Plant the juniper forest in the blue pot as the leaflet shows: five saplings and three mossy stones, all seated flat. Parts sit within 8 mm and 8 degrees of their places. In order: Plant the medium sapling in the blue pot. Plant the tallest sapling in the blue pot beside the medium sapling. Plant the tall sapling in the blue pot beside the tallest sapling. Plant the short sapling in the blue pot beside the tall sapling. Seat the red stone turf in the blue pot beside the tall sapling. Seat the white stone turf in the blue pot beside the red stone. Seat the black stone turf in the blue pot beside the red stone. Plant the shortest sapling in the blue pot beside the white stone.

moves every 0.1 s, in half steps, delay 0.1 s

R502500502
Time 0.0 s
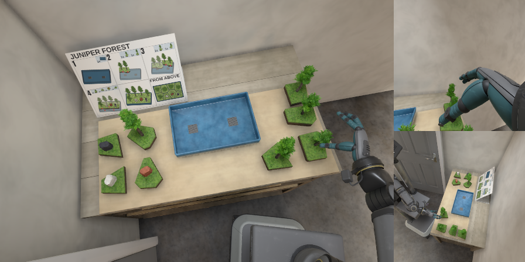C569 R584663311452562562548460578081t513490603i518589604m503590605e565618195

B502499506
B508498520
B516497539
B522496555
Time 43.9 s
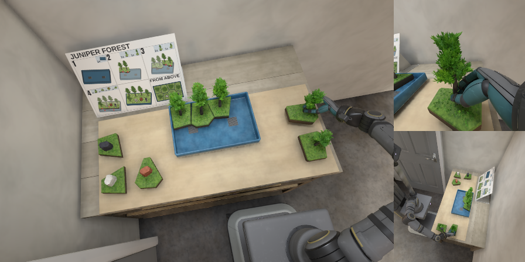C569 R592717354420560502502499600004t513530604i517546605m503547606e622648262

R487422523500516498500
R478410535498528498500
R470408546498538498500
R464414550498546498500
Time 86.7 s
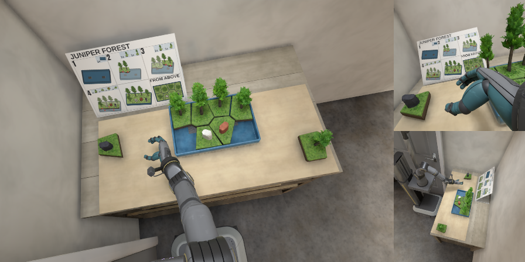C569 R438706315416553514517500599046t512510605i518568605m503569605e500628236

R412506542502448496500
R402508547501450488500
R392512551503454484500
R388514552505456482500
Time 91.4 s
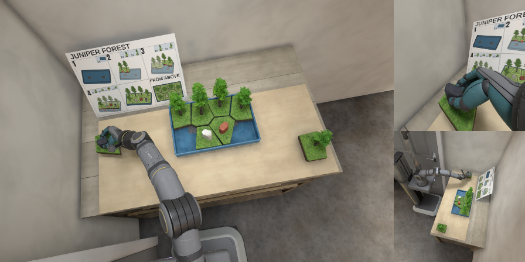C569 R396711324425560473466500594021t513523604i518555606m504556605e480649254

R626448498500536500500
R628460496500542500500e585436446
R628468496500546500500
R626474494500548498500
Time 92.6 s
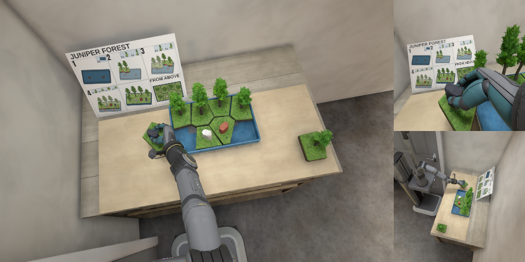C569 R453696325425561527534500594020t514523605i517555605m504556605e496621226

R622476502500548500500
R622476504500548500500
R622478506500548498500t502524491
R621478508500550498500
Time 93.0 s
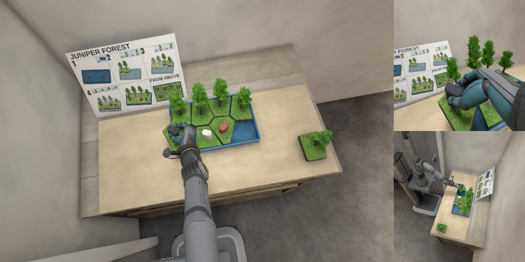C569 R471693325434561545556500583020t515523605i517555605m504556605e494618219

R621480510500550498500
R621480510500550500500
R621484512500548500500
R621488516500548500500
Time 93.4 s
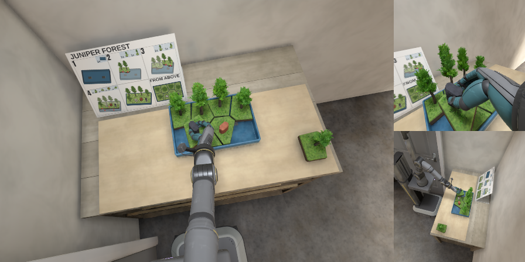C569 R489690327448561560575500566020t514523604i517555605m504556605e492618217

R621492518500548500500
R619500520500550500500
R619508522500550500500
R619522524500548498500
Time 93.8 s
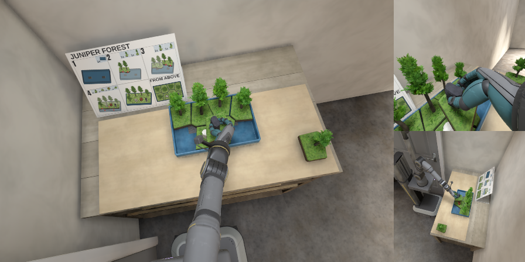C569 R508689330464561570589500545020t514523604i517555605m504556605e489619221

R615538526500544498500t501523491
R599558523500536498500
R577574518502526500500
R549576510502516500500
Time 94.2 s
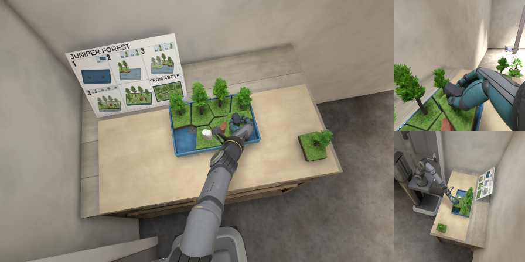C569 R525695334481562576597500525020t513523604i517555605m504556605e488624231

R528568505
R512548501500504500500
hold
R502512500
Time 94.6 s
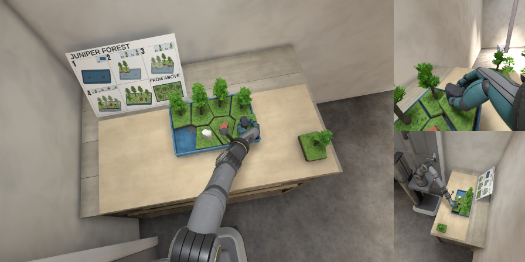C569 R529705335485561578598499520020t513523604i517555605m504556605e490628237

hold
hold
hold
hold
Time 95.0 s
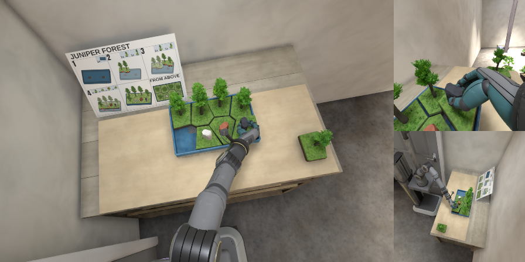C569 R530706335485561578598499520020t513523604i517555605m504556605e490628237

R500504500500500498500
R500510500502498498500
R500518500
R500522500502498498500
R500524500
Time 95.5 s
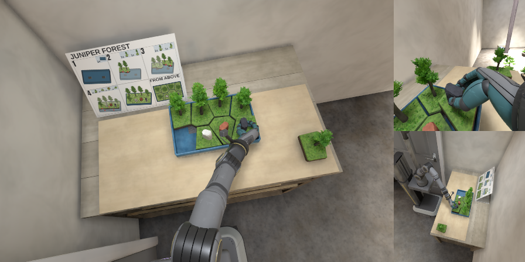C569 R529708336485561578598498520020t513523604i517555605m504556605e491629238

R500524500
R500522500
R500524500t504523492
R502524498
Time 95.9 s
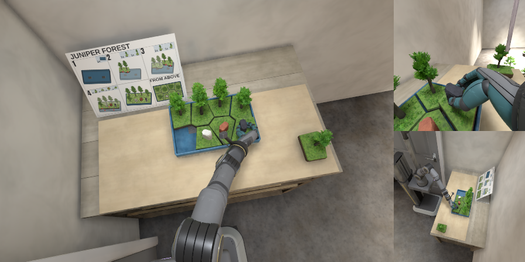C569 R529712336485561578598498521020t513523604i517555605m504556605e492631241

R502524500
R502522498
R500518500
R500512500
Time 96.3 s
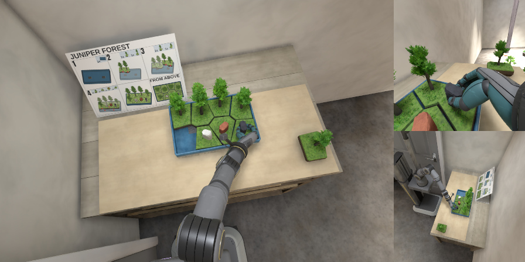C569 R530716336485561578598498521020t514522604i517555605m504556605e492632242

R502508500
R502506498
R502502498
hold
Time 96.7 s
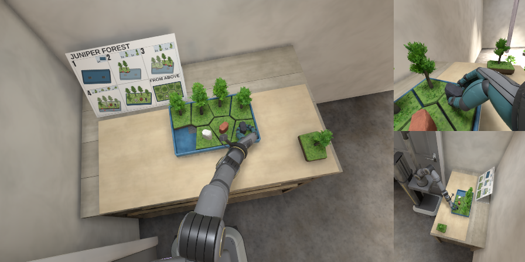C569 R530717336485561578598498521020t514522604i517555605m504556605e493633243

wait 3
R500502500t501512497i500492498m500496499
Rt499500500i500499500m500499500
Rt500499500i500501500m500501500
R500500500t500499500i500502500m500502500
R500498500t500499500i500502500m500503500
R502494496t500501500i500500499m500500499
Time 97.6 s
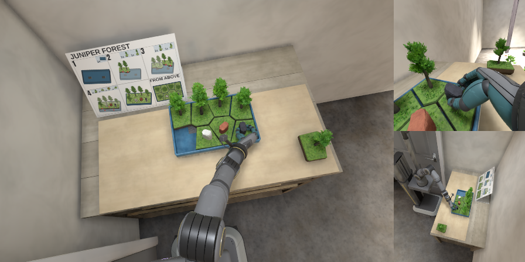C569 R530717335485561578598498521025t514520605i518557606m503558605e493633243

R507482482t500498500i500502500m500502500
R516472463m500501500
R537464446500508500500
R561466435500514500500
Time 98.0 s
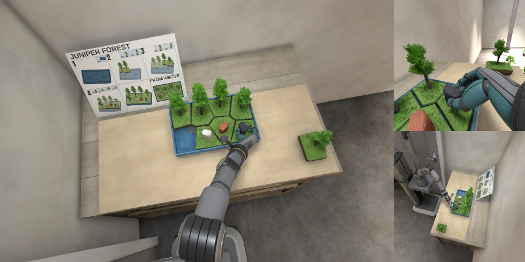C569 R531715333485561578598498521028t513518605i518559606m503559605e494630240

R585472432500526502500
R599482433500536502500
R607490439500544502500t499501500
R611496442500546500500
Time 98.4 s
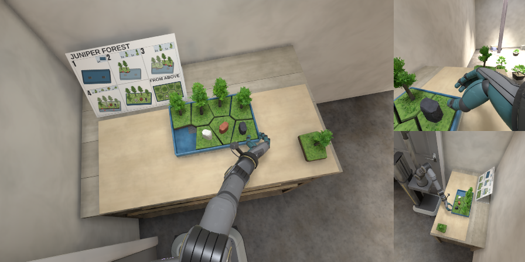C569 R543711323495561579600498508029t513518605i518559606m503559605e495627235

R616500446500548500500
R620502450500548500500
R620506454500548502500
R620510458502548502500
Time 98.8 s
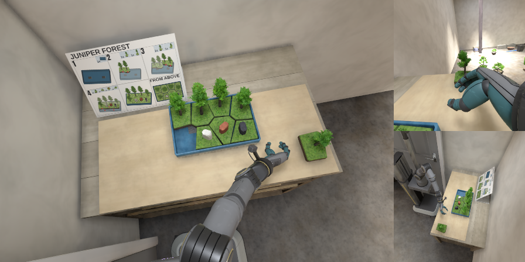C569 R561711314514561578599499484028t513519605i518559606m503559605e496629238

R620514464502548500500
R619516470500548500500
R613520482500542500500
R602524497500534500500
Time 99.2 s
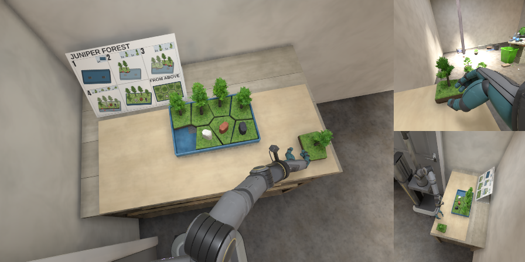C569 R579713309532560573592500460028t513519605i518559606m503559605e498635245

R581528512500522500500
R559526521500514500500
R535520522
R519512517
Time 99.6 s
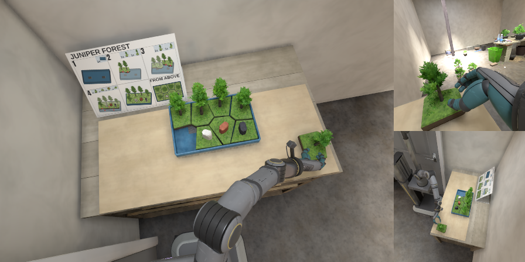C569 R592717310541560568586500449028t513519605i518559606m503559605e503643250

hold
hold
hold
hold
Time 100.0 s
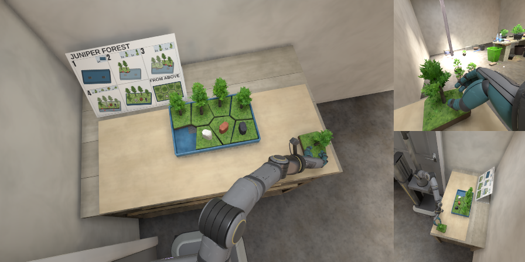C569 R593718311541560568586500448028t513519605i518559606m503559605e504645250

hold
hold
R498500500
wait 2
R502504508
R507510514t500501500i500499500
R513516523t500502500m500499500
R518520531t500503500i500497500m500497500
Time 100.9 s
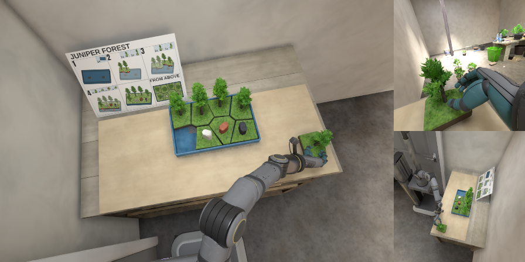C569 R594719313541560568586500448027t513520605i518559606m503559605e505646251

R520522535t500504499i500497499m500499500
R520524535t501508498i500494498m500498499
R517518529t500504500i500495500m500496500
R513514521i500497501
